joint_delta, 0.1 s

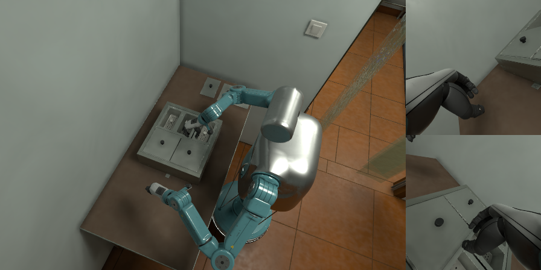R joints 61 23 -61 116 35 -96 61, 459 -39 199, -8 5 -100, 98 20 -7, 30, tips 15 24 124, 21 69 125, 4 70 126. L joints 17 58 -9 123 44 -65 27, 491 332 208, 20 -3 -98, -97 14 -21, 28, tips 15 -25 125, 22 -69 125, 4 -69 126. Torso joints 333. Base. Camera 226 656 1426, 12 -50 -86, -93 -35 7

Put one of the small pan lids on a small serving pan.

R487587575493608527442499t500500500i499500500m500500500 L501500500501500498501501t500500500i500499500
